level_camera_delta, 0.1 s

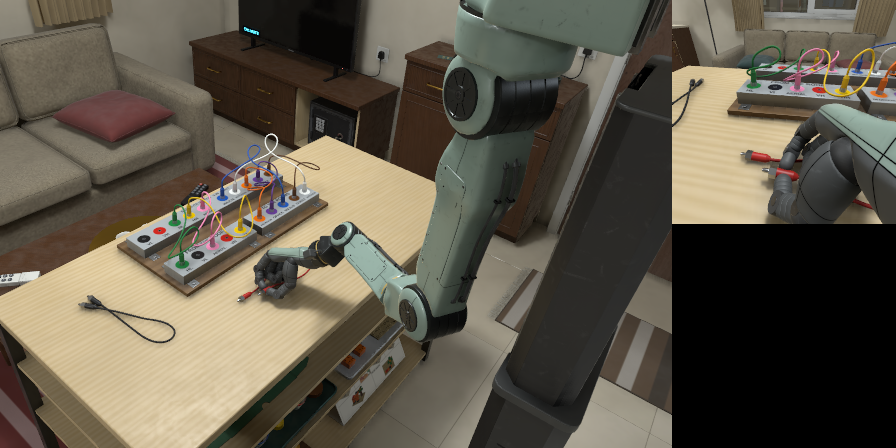R -93 922 980, -42 83 -36, -68 -2 73, 0, tips 23 42 129, 26 66 131, 8 52 81, -14 49 72. Base. Camera 931, 5 58 81, 100 -9 0

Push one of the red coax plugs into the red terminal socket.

R500487500500500500501t500505498i500495498m500500497r500501497 B500500500
